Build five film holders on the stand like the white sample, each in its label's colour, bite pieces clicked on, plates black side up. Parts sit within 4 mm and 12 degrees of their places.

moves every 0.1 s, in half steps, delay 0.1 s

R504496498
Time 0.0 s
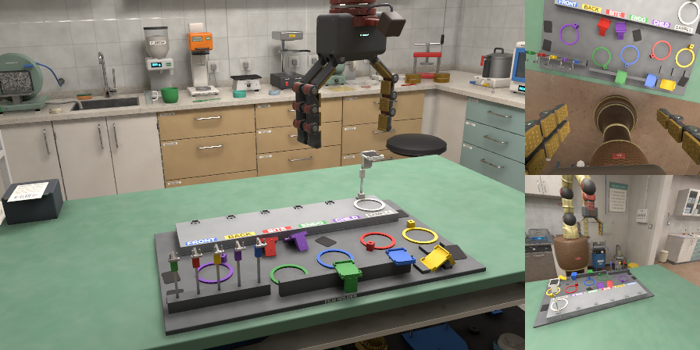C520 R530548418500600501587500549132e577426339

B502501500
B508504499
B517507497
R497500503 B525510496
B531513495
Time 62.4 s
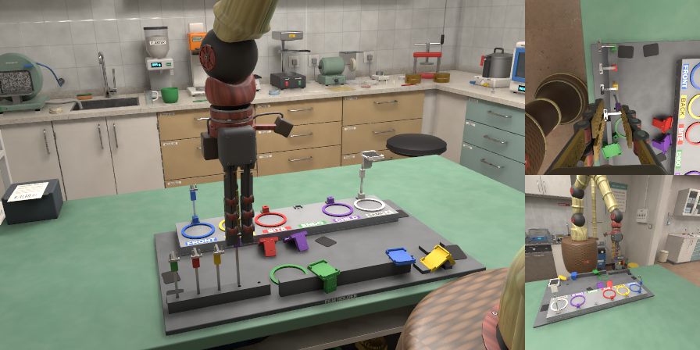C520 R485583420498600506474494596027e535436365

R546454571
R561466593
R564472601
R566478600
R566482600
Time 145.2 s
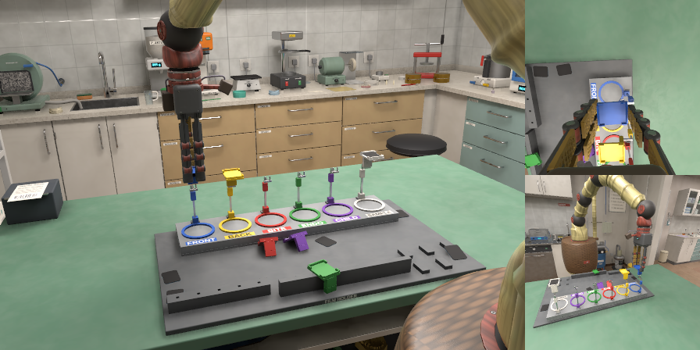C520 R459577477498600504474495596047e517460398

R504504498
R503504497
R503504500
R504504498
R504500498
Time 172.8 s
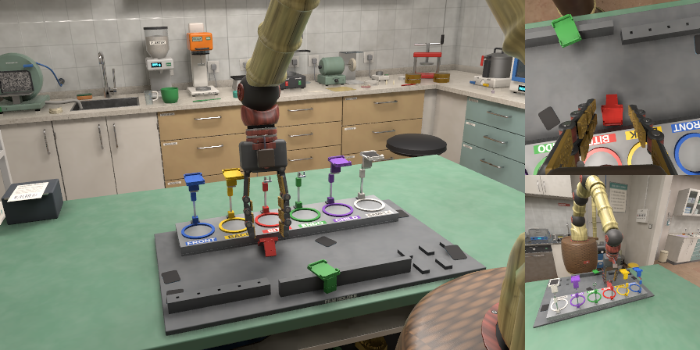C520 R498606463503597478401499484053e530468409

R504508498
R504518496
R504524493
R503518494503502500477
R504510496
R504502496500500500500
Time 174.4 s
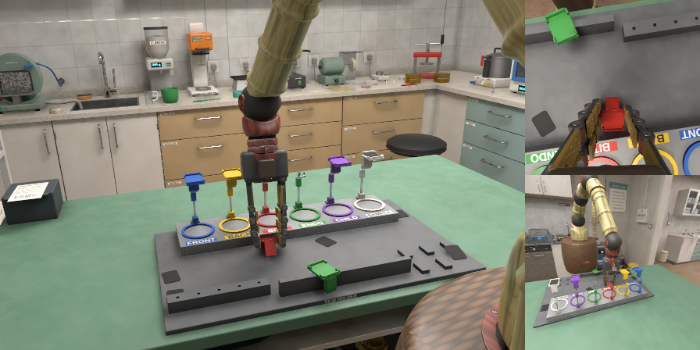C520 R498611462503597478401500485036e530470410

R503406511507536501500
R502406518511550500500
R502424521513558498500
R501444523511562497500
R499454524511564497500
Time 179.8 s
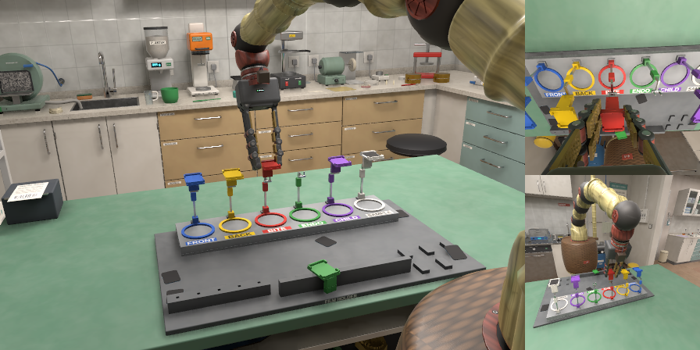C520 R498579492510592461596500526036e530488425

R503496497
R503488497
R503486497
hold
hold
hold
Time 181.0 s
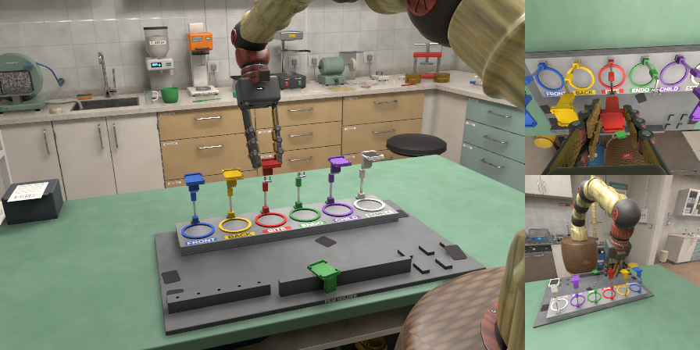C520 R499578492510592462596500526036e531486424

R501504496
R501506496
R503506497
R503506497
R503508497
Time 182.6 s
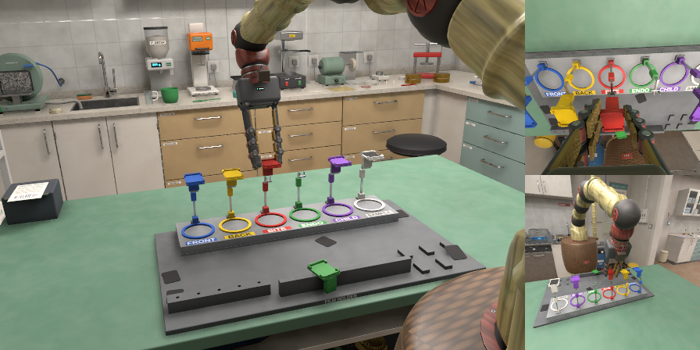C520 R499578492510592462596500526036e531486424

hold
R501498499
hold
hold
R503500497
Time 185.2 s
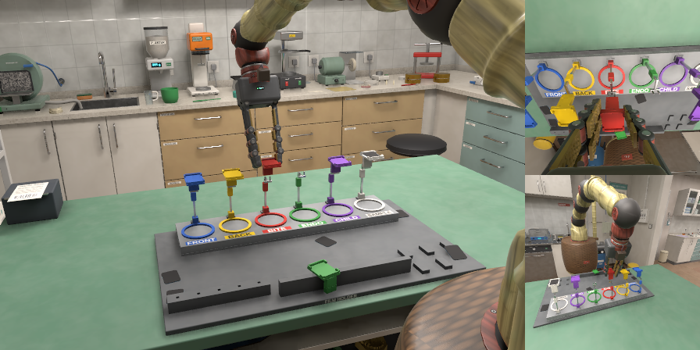C520 R499577492510592463596500526036e531485424

R500500494
hold
R501500496
R503502497
R503504497
R503506497
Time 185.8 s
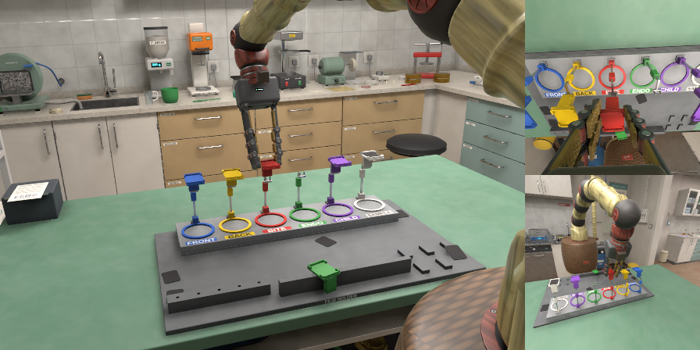C520 R498579492511592463596500526036e530485424

R503508497
hold
hold
hold
R503508500500500500500
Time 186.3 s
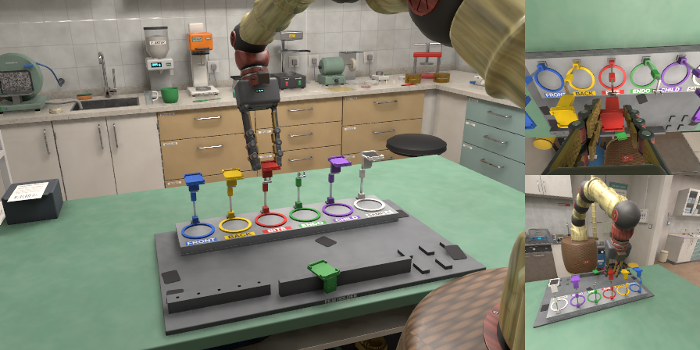C520 R498579491510592462596500527036e530487424

hold
hold
hold
R506498497
R506490497
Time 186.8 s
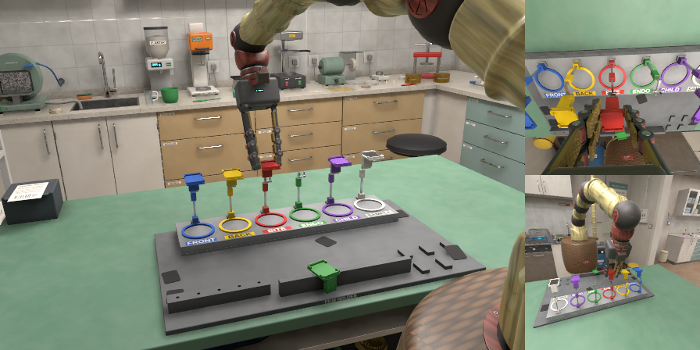C520 R498579492510592462596500527036e530487424

R506488497
R504488496
hold
hold
hold
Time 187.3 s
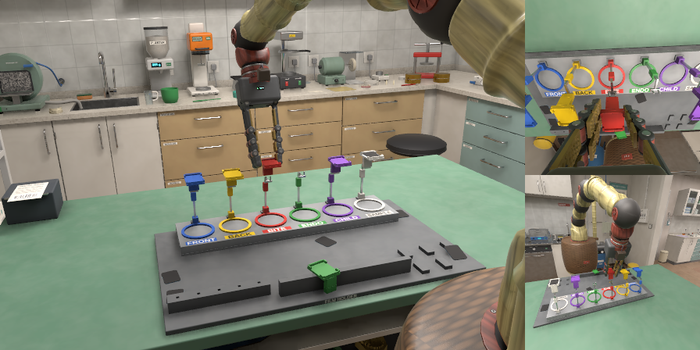C520 R499577492510592462596500526036e531485423

hold
hold
hold
R504498498
hold
R506500497
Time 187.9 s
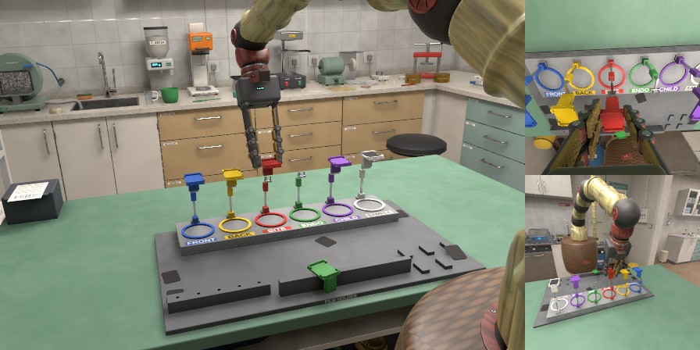C520 R499578492510592462596500527036e531485424

R503500497
R503502497
R503504497
R503506497
R503506497
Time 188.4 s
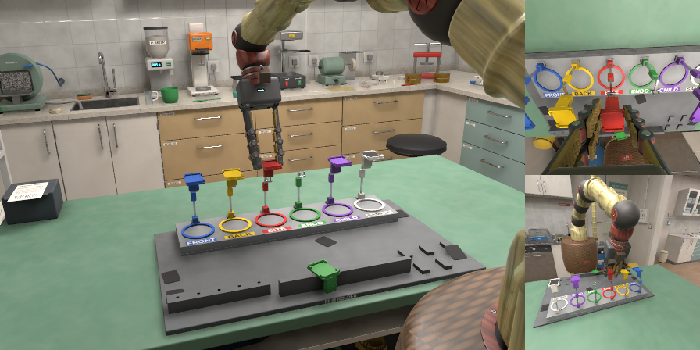C520 R499579492510592462596500527036e531486424

hold
hold
R503496497
hold
hold
R499500504
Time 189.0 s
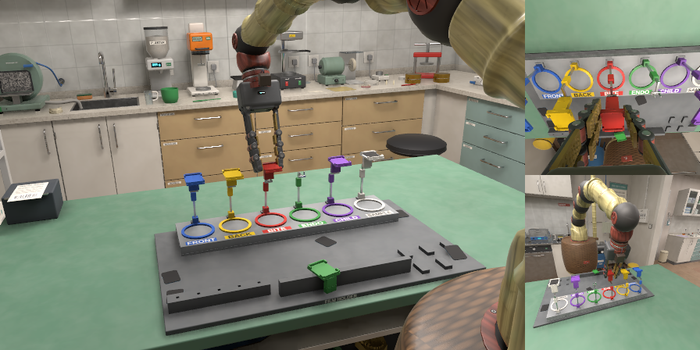C520 R499580492510592462596500527036e531486424

R495504509
R496514507
R499522501
R503530497
R503538497
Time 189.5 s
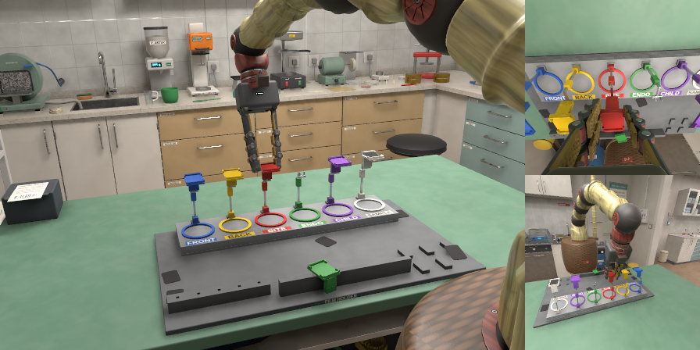C520 R498581494510592462596500527036e530491426

R501540499
R503536500
R503524500
R504510498
R503498497
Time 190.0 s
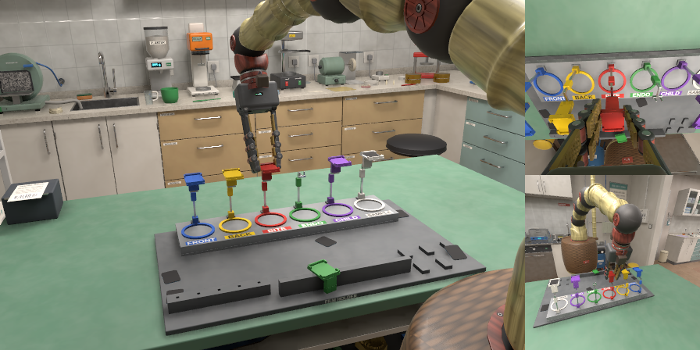C520 R498581494511592462596500527036e529494427

R504488496
R504486496
R505486494
hold
hold
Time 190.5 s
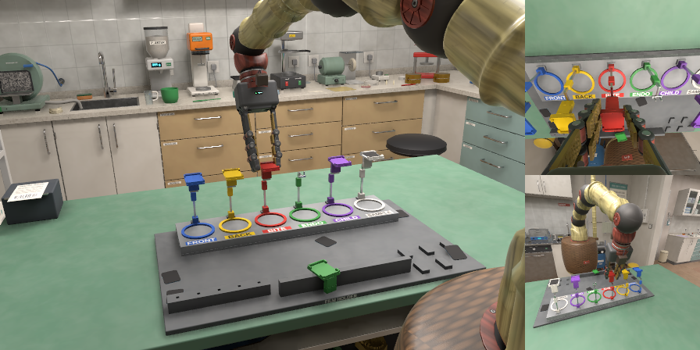C520 R498580494511592461596500527036e530489425

hold
R501496499
hold
hold
hold
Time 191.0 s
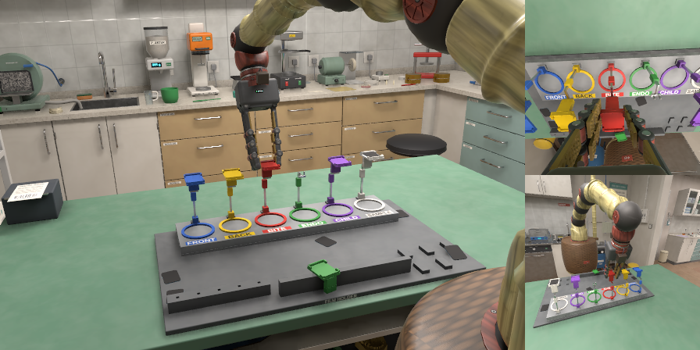C520 R498579494511592462596500526036e530489425

R504502493506500503500
R505508486509500503510
R505504486509500503509
hold
hold
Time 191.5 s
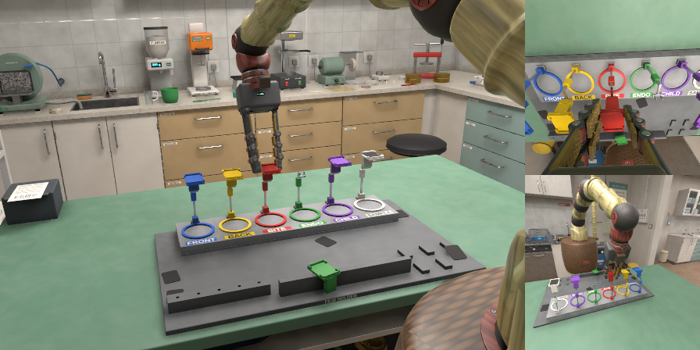C520 R499581492509594466596500526036e531483422

hold
hold
hold
R503496497
hold
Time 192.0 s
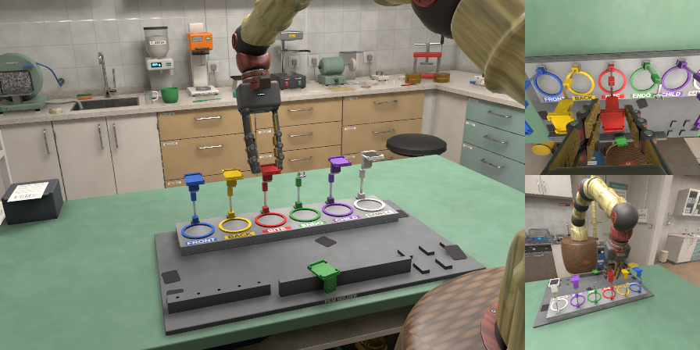C520 R498581492509594466596500527046e531483422

hold
R503496497500500500507
R503482497
R503468494500502500519
R507452484503508500500
R513452468506518500500
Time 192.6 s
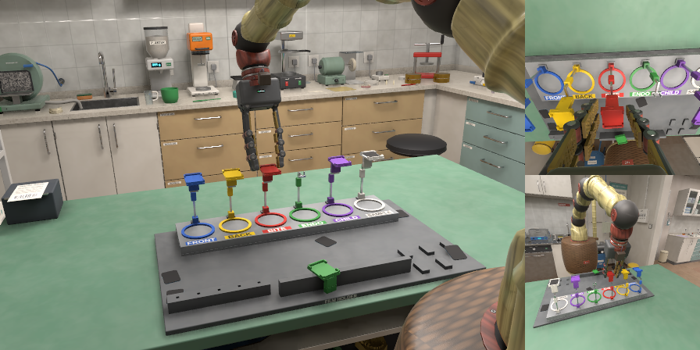C520 R498578492509594466597500526045e531482422

R522464444510532501500
R530486421513544501500
R535506407514552500500
R535518404515556498500
R535530404514556497500
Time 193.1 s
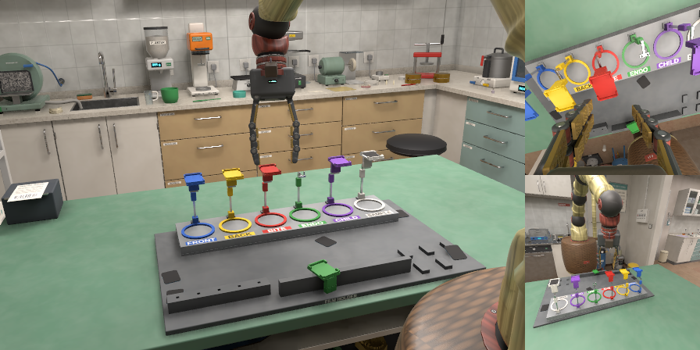C520 R505574475499597474600499492064e541455404

R536536405514556494500
R536540405512556492500
R536542405514556491500
R536544405512554490500
R535548407511552488500
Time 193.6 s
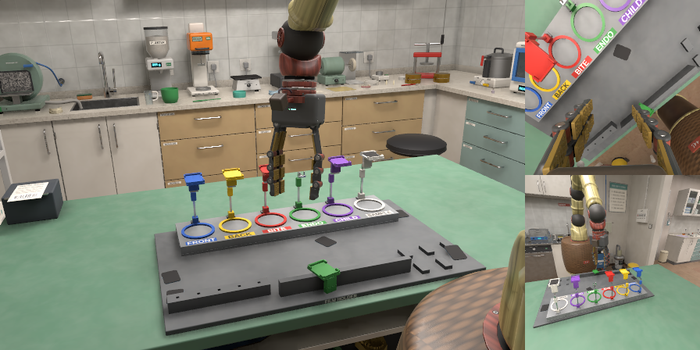C520 R514584451495599489583498445064e546443387

R534552411508550488500
R534556417508548488500
R527554433505540491500
R521548451504528493500
R512536476501516496500
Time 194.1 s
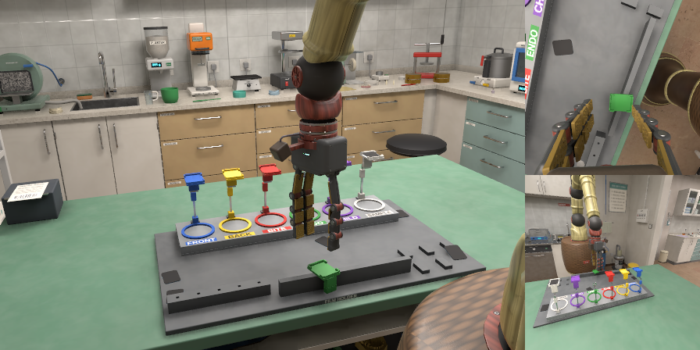C520 R521598432500600497555498416064e545442382

R507526490
R503512497
hold
hold
hold
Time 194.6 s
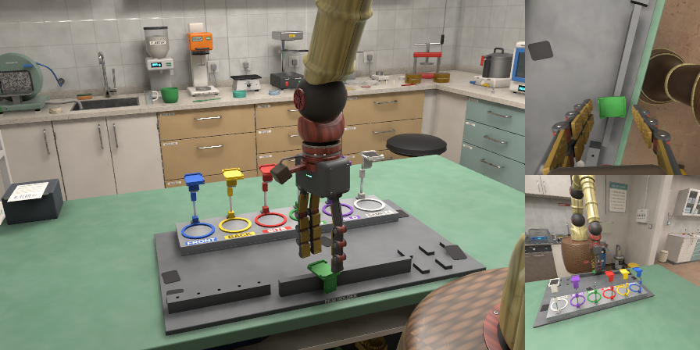C520 R522604430502600498551497414064e544444383

hold
hold
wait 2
R503498500
R501498501
hold
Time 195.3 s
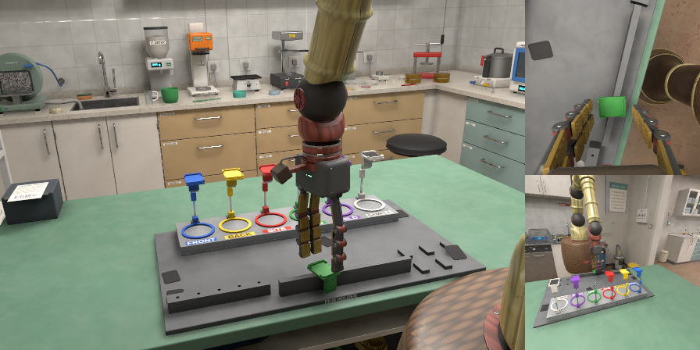C520 R522604430502600497551497414064e544444383

hold
hold
R504510498
R504522498
R504528498
R503522500500502500476
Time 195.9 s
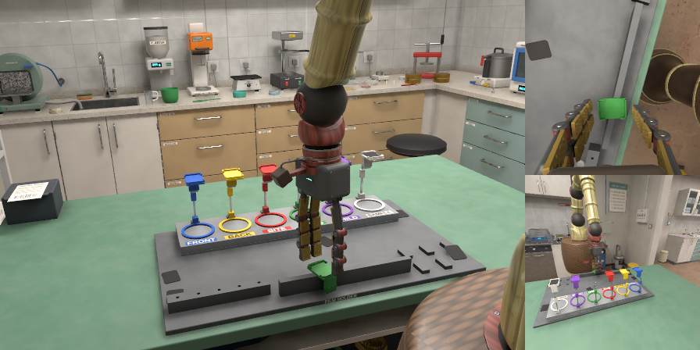C520 R522607430502600497551497414064e543447386

R503514497
R503506497501500501500
hold
hold
R503496500
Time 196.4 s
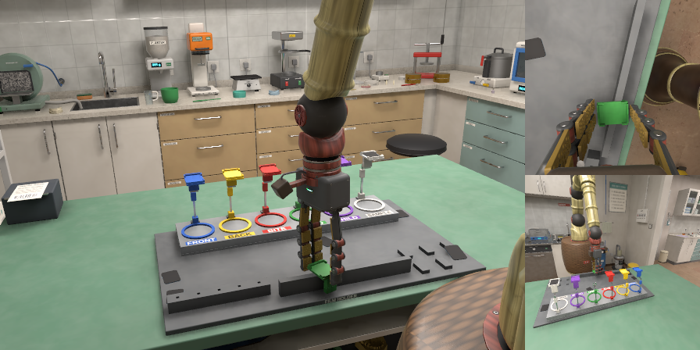C520 R522610430502600498550497414049e542448387

hold
hold
hold
R501496499500500500490
hold
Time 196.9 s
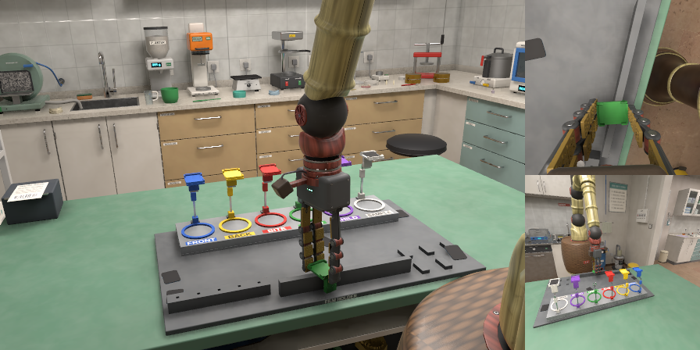C520 R522610430502600498550497414047e542448387

hold
hold
hold
hold
hold
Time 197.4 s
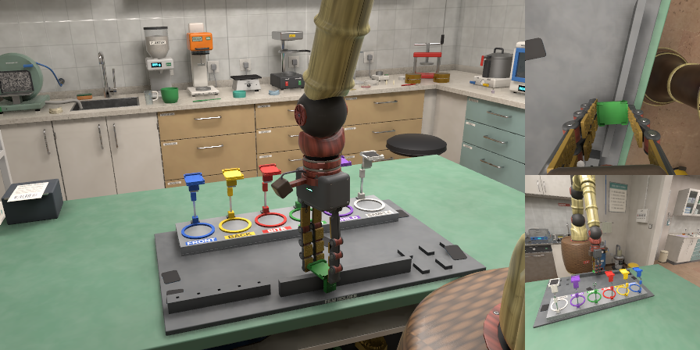C520 R522610430502600498550497414047e542448387

R505488494500498500500
R507476490500492500500
R511462483500472500500
R516454480500452500500
R519452482500440500500
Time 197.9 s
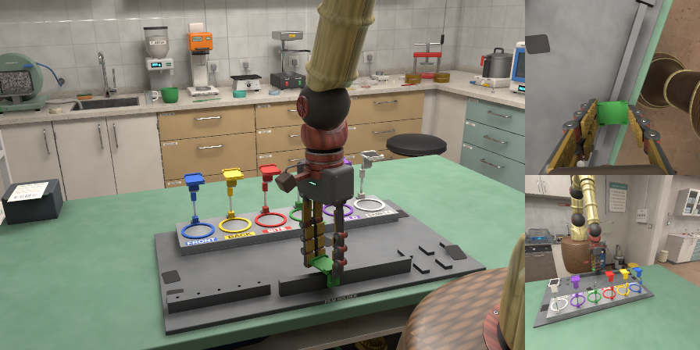C520 R524604427502600498565497424047e545443382

R518456489499436499500
R514462497499434499500
R512464505499434499500
R510466512500436500500
R511466518500436500500
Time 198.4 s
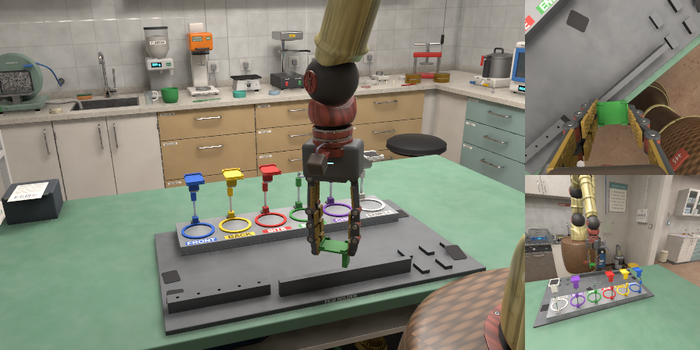C520 R527595426504600500594497466047e548438376

R509466522500436500500
R507466528500434500500
R504468537500434500500
R503470541500434500500
R502470545500436500500
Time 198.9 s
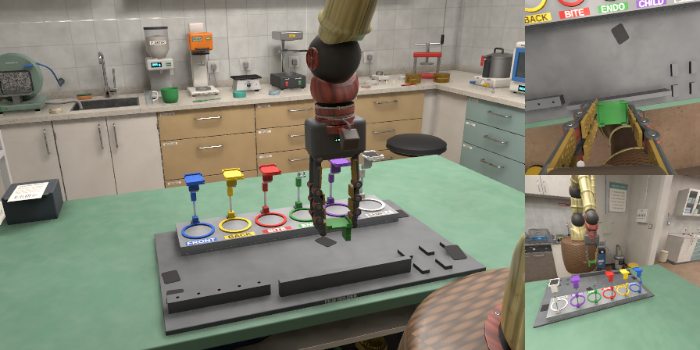C520 R528587435503600502596496528047e551435374

R500470550500436500500
R501472555500434500500
R497472562501434499500
R495472567503436500500
R494474571503436500500
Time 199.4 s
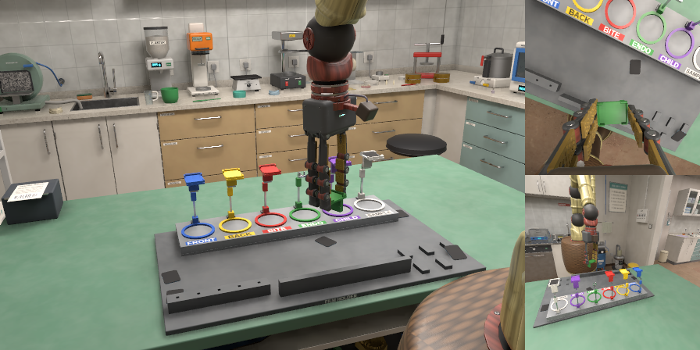C520 R527580450502600504566496575047e551436379

R493474578501434501500
R490476584500434500500
R489478591500436500500
R486480597503436500500
R485482604503436500500
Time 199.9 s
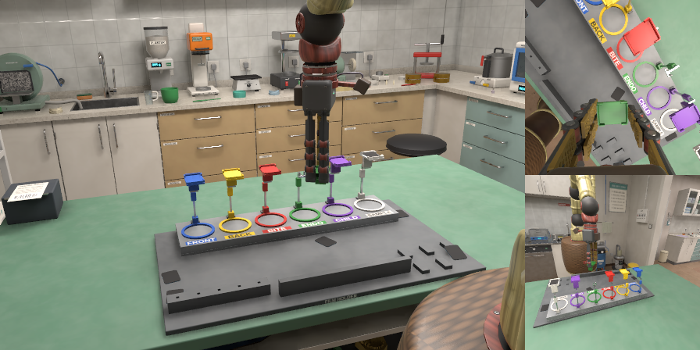C520 R524575472500600504515496599047e550441390

R484486605503436500500
R485496595501446501500
R489504577503460503500
R493512543503478503500
R499512513503492500500
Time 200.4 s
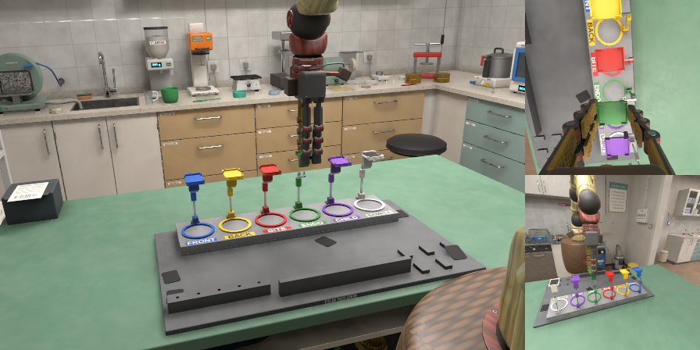C520 R520575493498600504475495597047e548451402

R501508496
hold
hold
hold
hold
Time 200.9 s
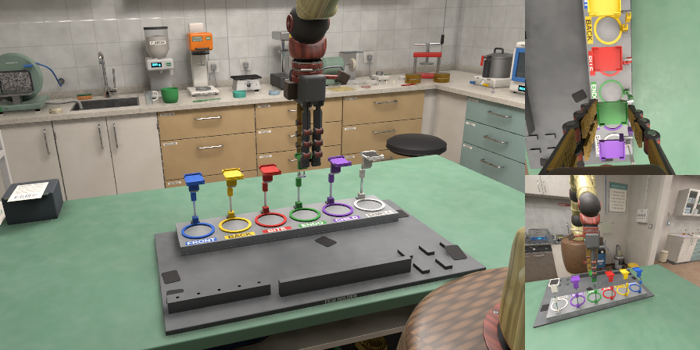C520 R520576493498600505474495596047e547452404

hold
hold
hold
hold
R500498497
R498498496
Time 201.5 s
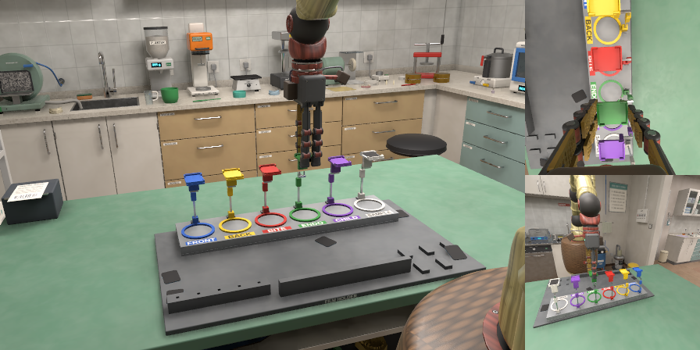C520 R520576493498600505474495596047e547452404

hold
hold
hold
R501498499
R501500499499498501500
R501504499
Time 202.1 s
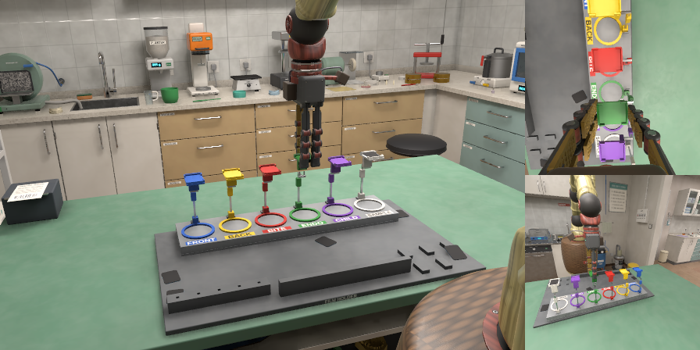C520 R520577493498600505474495596047e547453404

R501506499
R503506497
R503506497
hold
Re492506517
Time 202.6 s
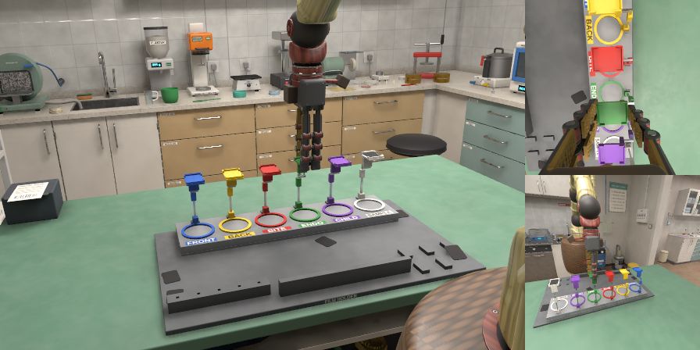C520 R520579493498600504473495596047e547453405

R500496497
hold
hold
hold
R501500501
R499506504
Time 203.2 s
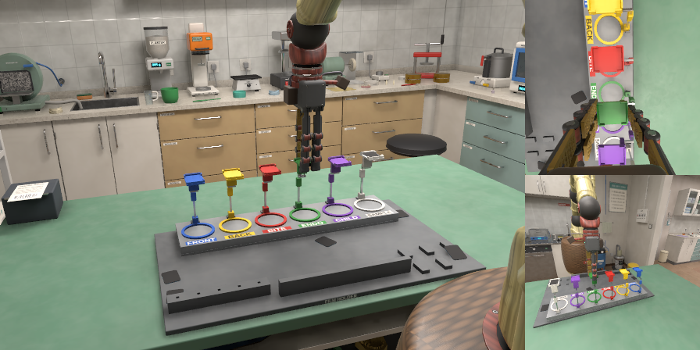C520 R520579493498600504473495596047e547453405

R499514504
R499520501
R501528496
R501536496499500499500
R501536499
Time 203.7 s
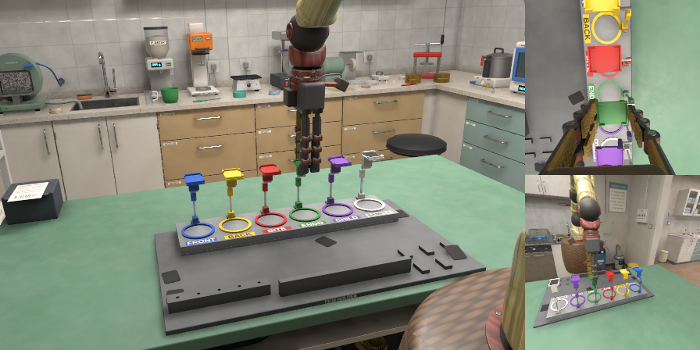C520 R520580494498600506473494596047e547455406

R501534499
R501520499
R503508497
R503494497
R503484497
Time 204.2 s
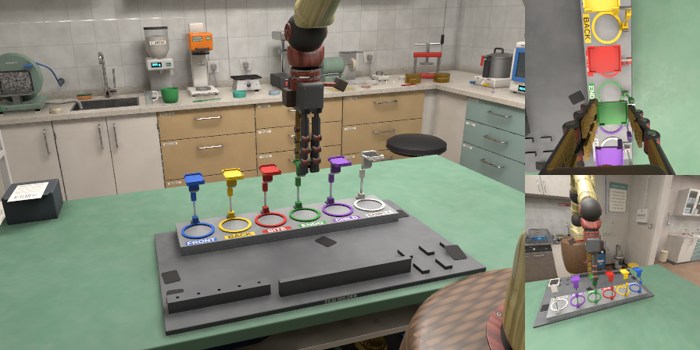C520 R520580495499600504473496596047e546455407

R503484494
R503484494
hold
hold
hold
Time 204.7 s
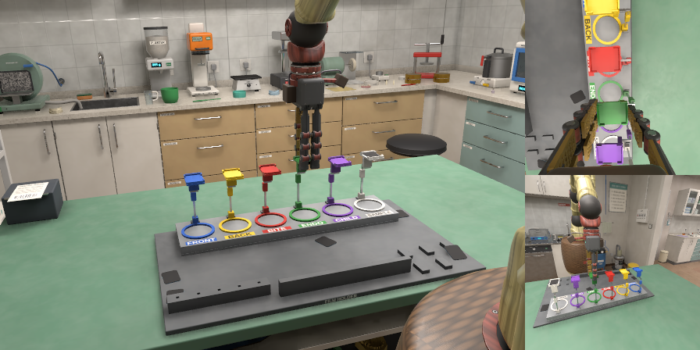C520 R520578494498600504473495596047e547454405

hold
R501498499
hold
hold
hold
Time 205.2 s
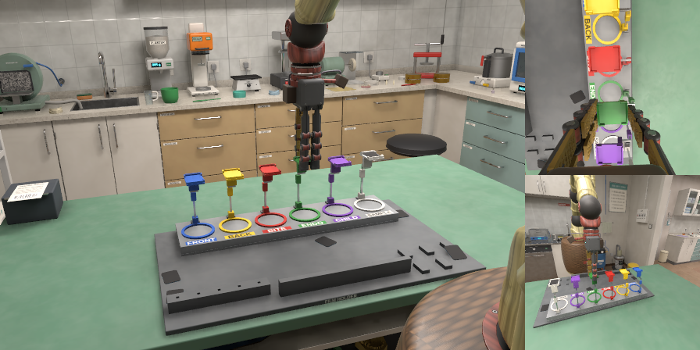C520 R520579494498600504473496596047e547454406

R503504491504500501500
R504510487509500503510
R504508487509500503509
hold
hold
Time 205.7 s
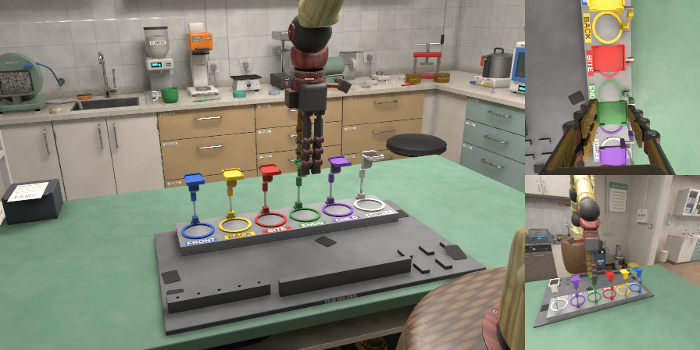C520 R520580493497600509473491596049e547452403

hold
hold
R500494497500500500507
R501480496
R504466496500502500500
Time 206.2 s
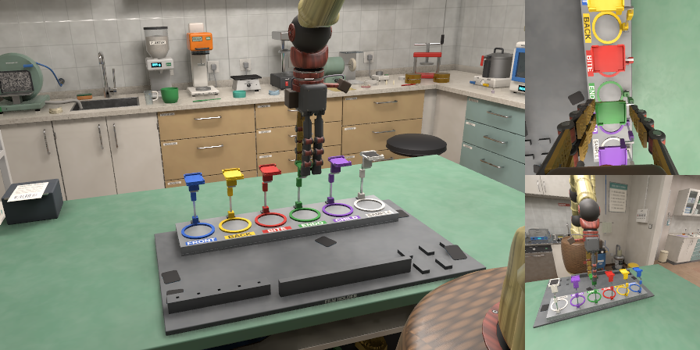C520 R520579493497600508473491596056e547451403

R518452489500512500500
R536454479499524499486
R561470467497540500500
R582494456497552500500
R596514450496560499500
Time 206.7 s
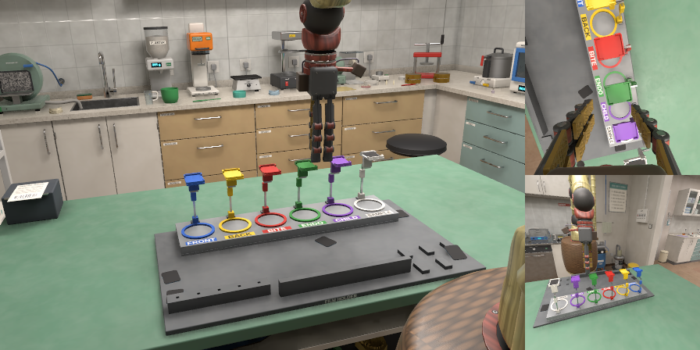C520 R531572487499600508499492600063e553444397

R596522450496562499500
R593530450496564499500
R592536449496564499500
R592540449496562499500
R592542449496562499500
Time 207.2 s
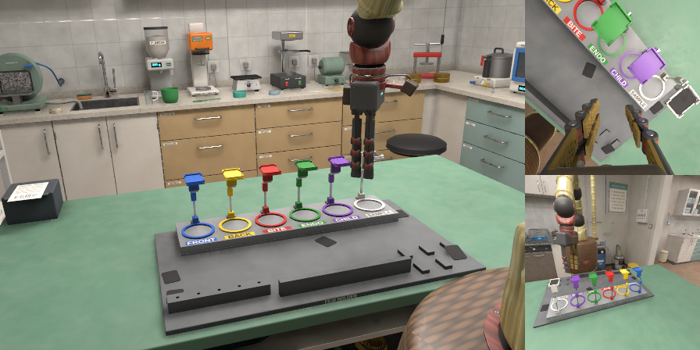C520 R555581475502600504551496586043e563442394

R592546449497562500500
R592548449497560500500
R590552450497560500500
R587554450497558500500
R583558452499558501500
